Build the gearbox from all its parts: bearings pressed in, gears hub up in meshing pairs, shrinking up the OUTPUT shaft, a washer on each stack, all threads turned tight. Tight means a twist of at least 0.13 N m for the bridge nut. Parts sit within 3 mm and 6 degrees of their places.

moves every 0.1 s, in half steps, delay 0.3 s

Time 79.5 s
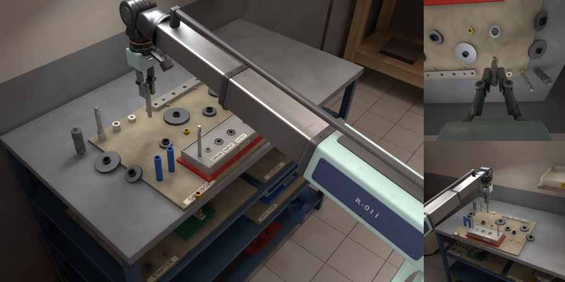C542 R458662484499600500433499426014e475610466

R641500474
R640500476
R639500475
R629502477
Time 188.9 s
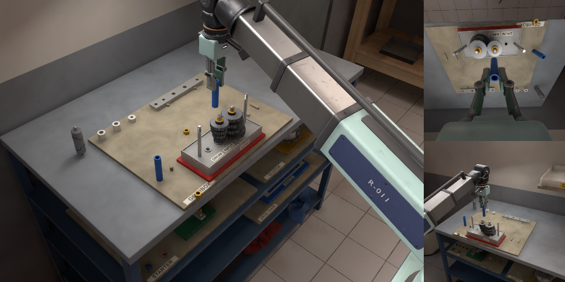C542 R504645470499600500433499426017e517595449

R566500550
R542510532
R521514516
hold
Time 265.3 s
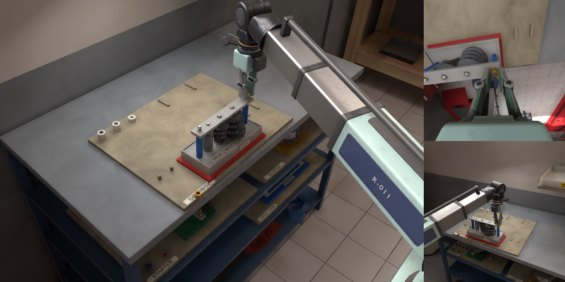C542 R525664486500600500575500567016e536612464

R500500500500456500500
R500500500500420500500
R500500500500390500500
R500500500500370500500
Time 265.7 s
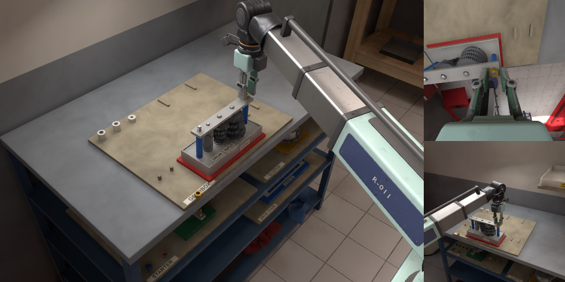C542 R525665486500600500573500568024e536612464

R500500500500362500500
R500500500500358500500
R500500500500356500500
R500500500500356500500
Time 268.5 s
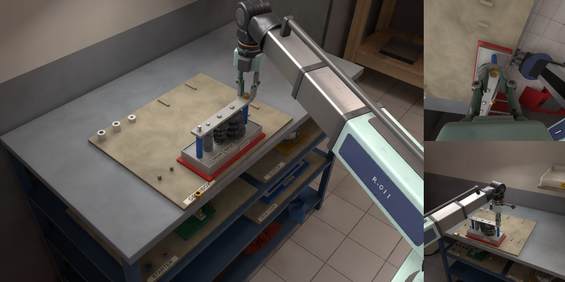C542 R525665486500600500592500462024e536612464

hold
hold
R501500498500502500500
R501500498500520500500
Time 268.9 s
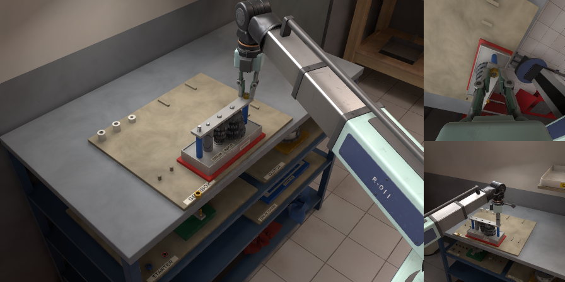C542 R525665486500600500595500469016e536612464

R501500498500546500500
R501500498500580500500
R501500498500610500500
R501500498500630500500
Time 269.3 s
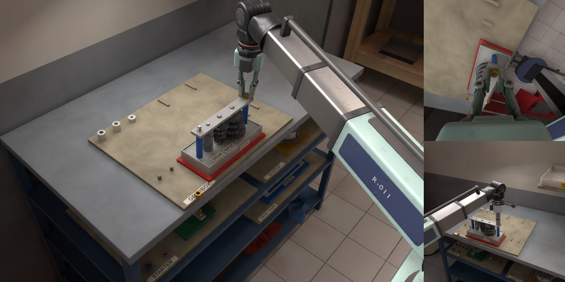C542 R525665486500600500594500467016e536612464

R501500498500640500500
R500500500500642500500
R500500500500644500500
R500500500500644500500
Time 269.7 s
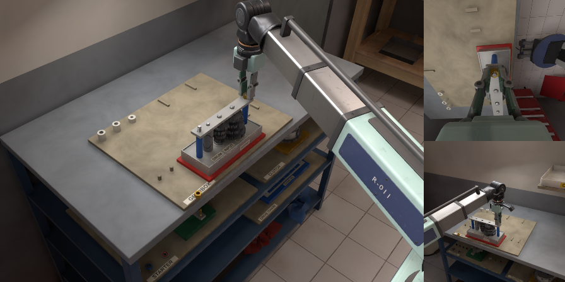C542 R525665486500600500565500424016e536612464

R500500500500644500500
R500500500500644500500
R500500500500644500500
R500500500500644500500
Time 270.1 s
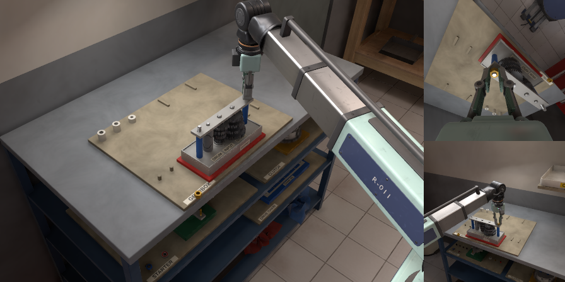C542 R525665486500600500491500400016e536612464

R500500500500644500500
R502500501500644500500
R502500501500644500500
R502500501500646500500
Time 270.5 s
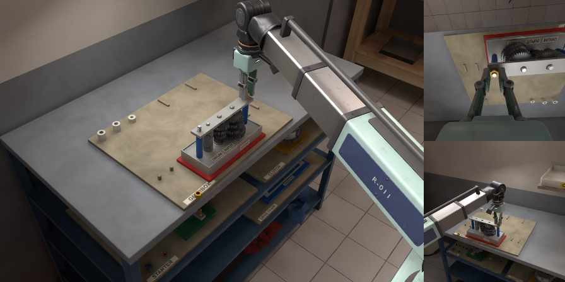C542 R525665486500600500423500436016e536612464

R502500501500646500500
R502500501501646498500
R502500501501644498500
R502500501501644498500
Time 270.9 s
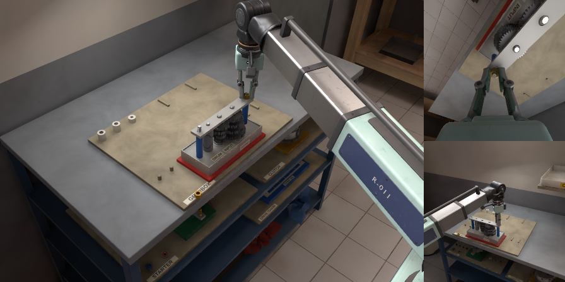C542 R525665486500600500401500511016e536612464

R502500501501644498500
R502500501500644500500
R502500501500644500500
R502500501500644500500
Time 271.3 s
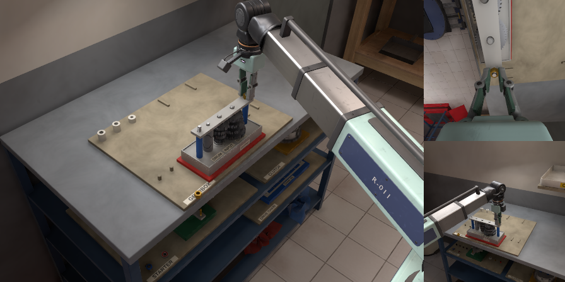C542 R524665486500600500439500579016e536612464

R503500499500644500500
R503500499500628500500
R503500499500608500500
R503500499500574500500
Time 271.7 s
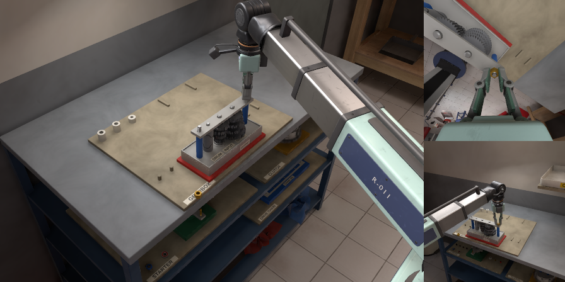C542 R524665486500600500514500599016e536612464

hold
hold
hold
hold
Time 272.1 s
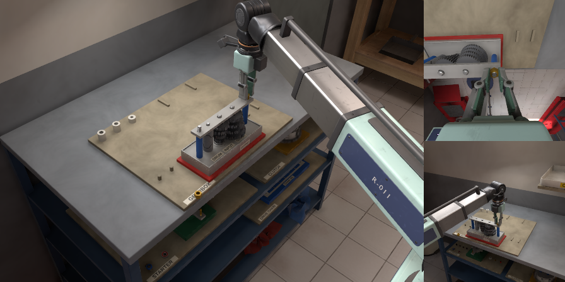C542 R524665486500600500570500572016e536612464

hold
R503500499500500500510
R503500499500500500508
hold
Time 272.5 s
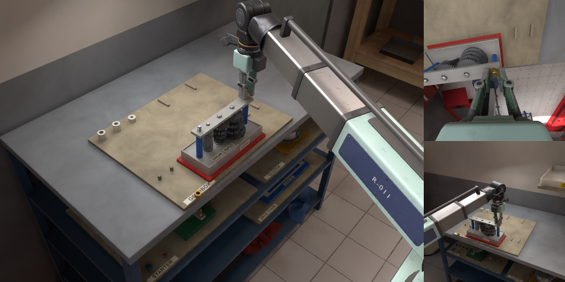C542 R524665486500600500575500566016e536612464

hold
hold
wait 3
R500500500500490500500
R500500500500466500500
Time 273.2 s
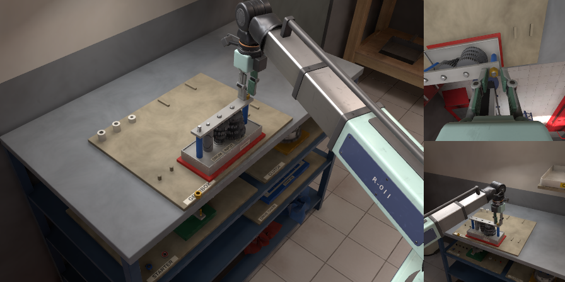C542 R525665486500600500575500566024e536612464

R500500500500436500500
R500500500500402500500
R500500500500376500500
R500500500500362500500
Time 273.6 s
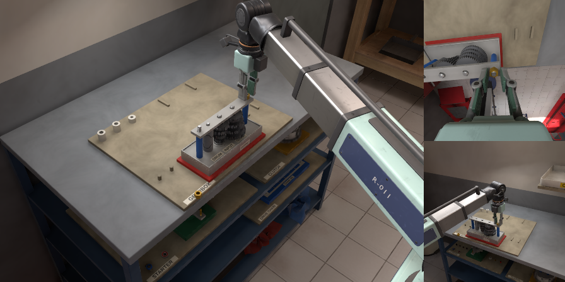C542 R525665486500600500568500573024e536612464

R500500500500354500500
R500500500500352500500
R500500500500352500500
R500500500500352500500
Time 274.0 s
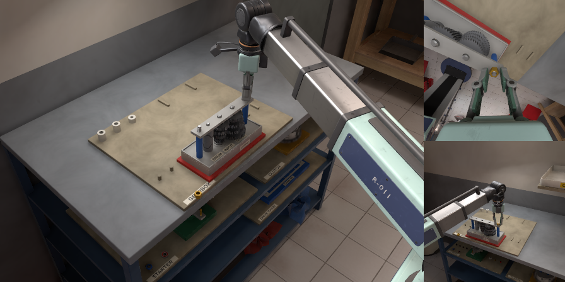C542 R525665486500600500509500600024e536612464

R500500500500360500500
R500500500500378500500
R500500500500406500500
R500500500500442500500
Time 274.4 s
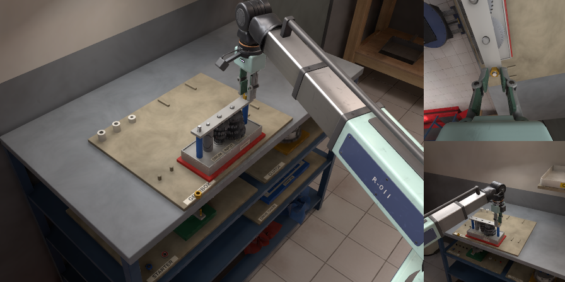C542 R525665486500600500433500574024e536612464

hold
hold
R500500500500498500483
hold
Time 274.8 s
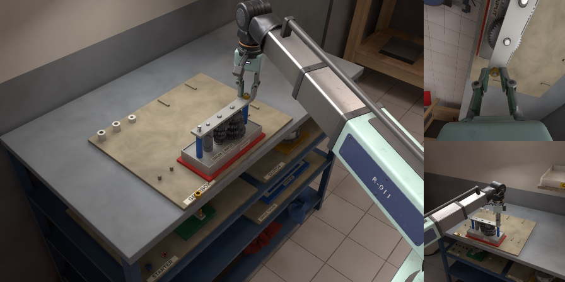C542 R525665486500600500406500534024e536612464

hold
hold
hold
hold
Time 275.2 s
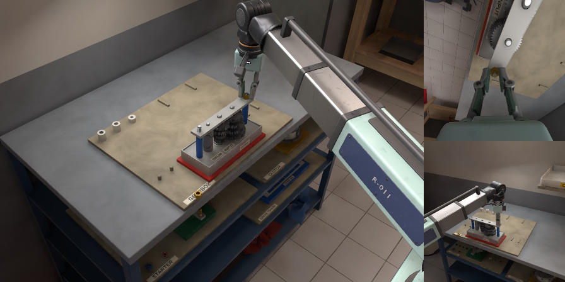C542 R525665486500600500405500531016e536612464

R501500498501506498500
R501500498501518498500
R501500498500536500500
R501500498500556500500
R501500498500566500500
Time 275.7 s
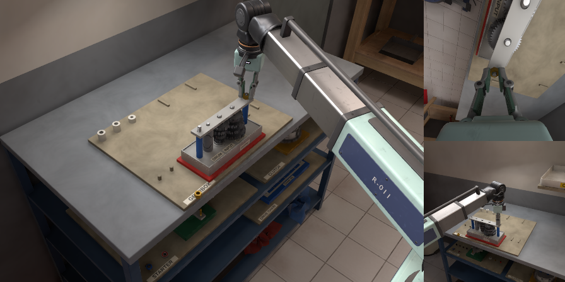C542 R525665486500600500406500533016e536612464

R500500500500564500500
R500500500500556500500
R500500500500548500500
R500500500500542500500
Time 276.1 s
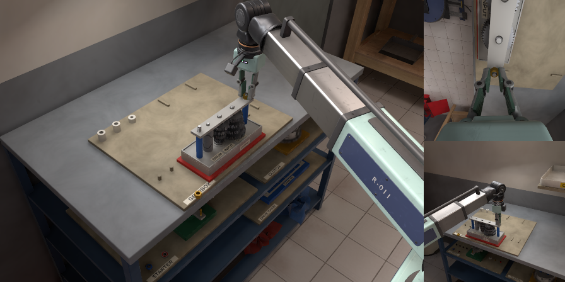C542 R525665486500600500419500558016e536612464

R500500500500538500500
R500500500500536500500
R500500500500536500500
R500500500500536500500
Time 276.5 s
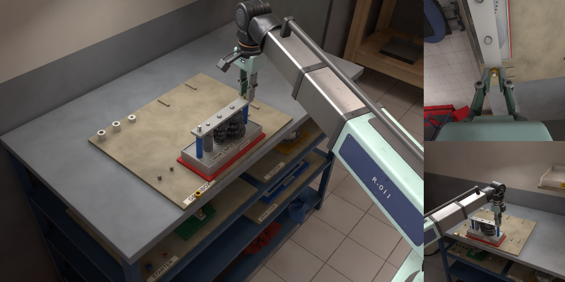C542 R525665486500600500437500578016e536612464

R500500500500536500500
R500500500500536500500
R500500500500534500500
R500500500500536500500
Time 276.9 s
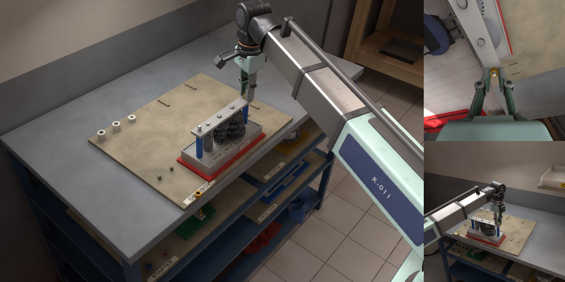C542 R525665486500600500454500589016e536613464

R500500500500536500500
R500500500500536500500
R500500500500536500500
R500500500500536500500
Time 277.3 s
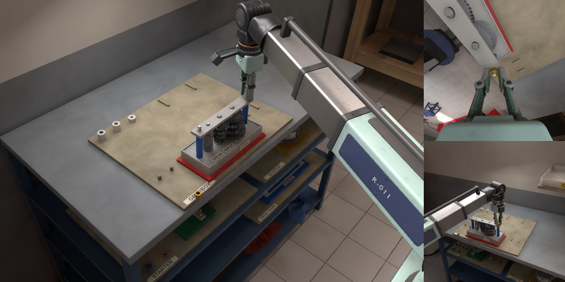C542 R525665486500600500473500596016e536613464

R500500500500536500500
R500500500500534500500
R500500500500528500500
R500500500500492500500
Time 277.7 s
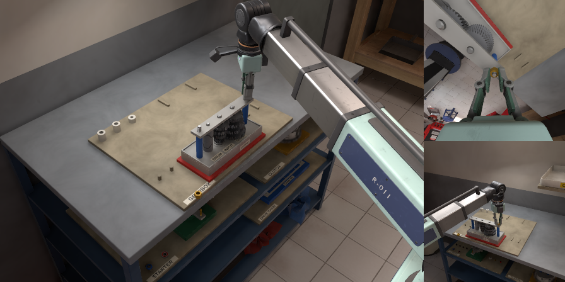C542 R525665486500600500492500600016e536613464

hold
hold
hold
hold
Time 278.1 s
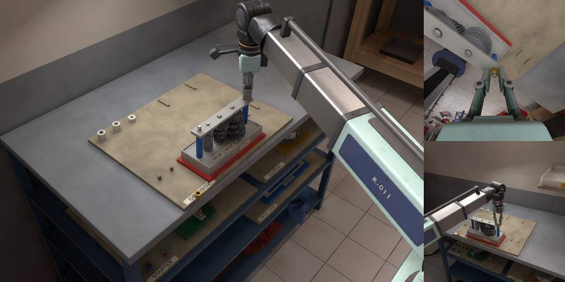C542 R525665486500600500500500600016e536613464

R500500500500496500510
R500500500500498500500
hold
hold
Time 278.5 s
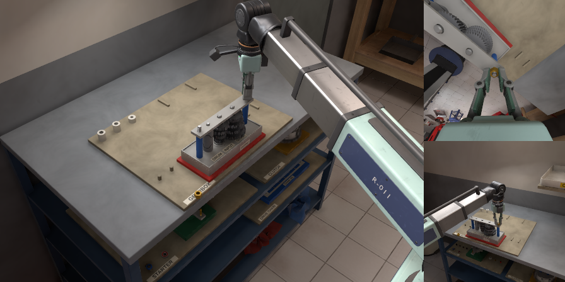C542 R525665486500600500496500600016e536613464

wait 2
R500494500
R500484500
R496470491500494500500
R486458472500482500500
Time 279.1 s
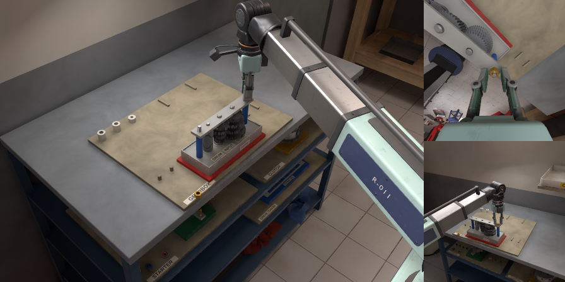C542 R525665486500600500495500600026e536613464

R470458443500462500506
R455472412500434500500
R445490391500408500500
R441502382500390500500
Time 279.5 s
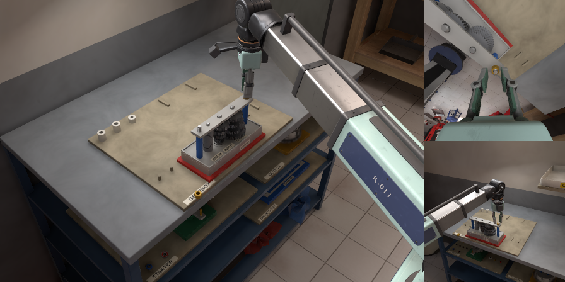C542 R524661485500600500492500600026e535609463

R442506384500382500500
R445506388500378500500
R444506393498376499500
R446506394498376499500
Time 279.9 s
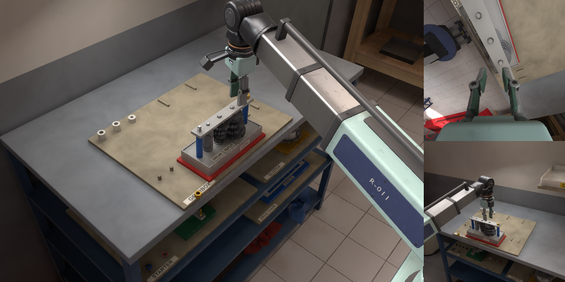C542 R516658469500600501450500587032e529607448

R447510396498376499500
R449516397500376500500
R448530399500378500500
R448548399498382499500
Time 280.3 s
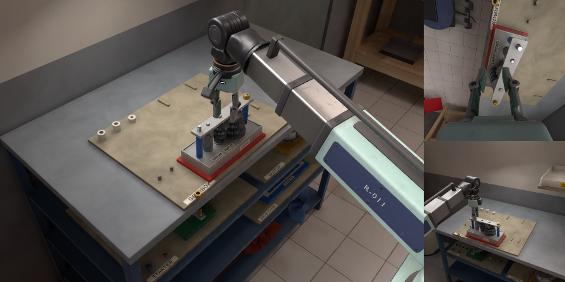C542 R507659451500600501407500536032e522608432

R451572405498402499500
R458596418497436501500
R469612435499468502500
R480616457
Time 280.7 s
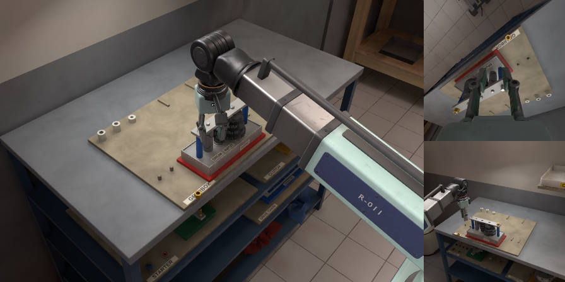C542 R499663435500600501405501469032e516612417

R488604475
R495580488
R498552495
hold
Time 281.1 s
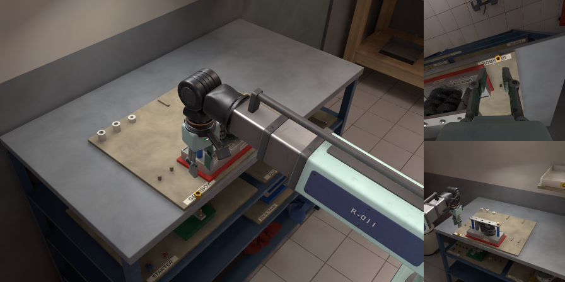C542 R493680423500600501417501444032e512626407

hold
hold
hold
hold
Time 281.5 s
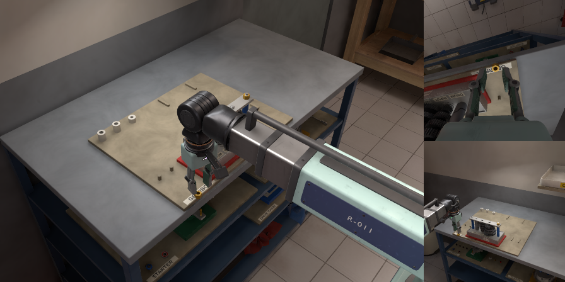C542 R492690422500600500417500444032e511634406

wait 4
R496514503500502500500
R493528505500504500500
R493538505
R495540502
R497528501
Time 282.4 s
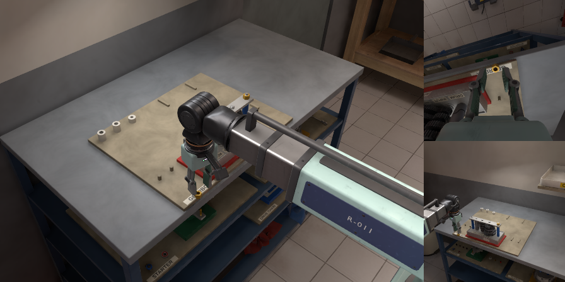C542 R492691422500600500417500444032e511635406

hold
R500506500
hold
R500500500500500500476
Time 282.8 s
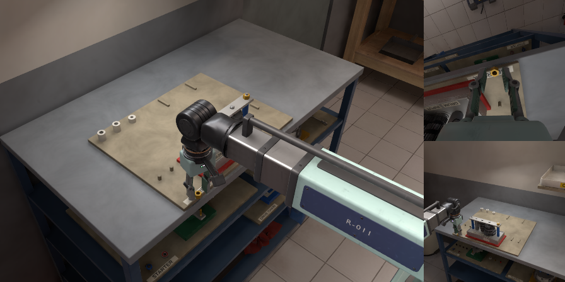C542 R491697422500600500416500446032e510640406

R500500500
hold
hold
hold
